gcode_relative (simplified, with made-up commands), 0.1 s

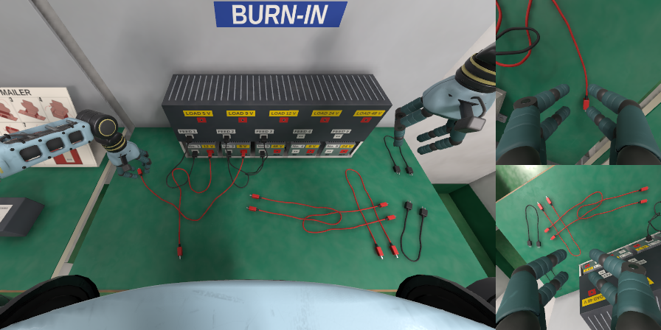R 389 -349 346, 1 0 -100, 42 91 0, 29, tips 18 -23 131, 19 23 131, -19 23 131, -19 -23 131. L 481 390 77, -1 -1 -100, -52 85 0, 23, tips 19 20 131, 19 -20 131, -19 -20 131, -19 19 131. Base. Head 0 57. Camera 124 0 650, 55 0 -84, 0 -100 0

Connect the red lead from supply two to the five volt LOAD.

T1 G91 G1 X0.0 Y0.0 Z0.0 A0.0 B0.0 C0.0 S29.3
T2 G91 G1 X1.8 Y4.2 Z-7.7 A0.0 B0.0 C0.0 S23.6
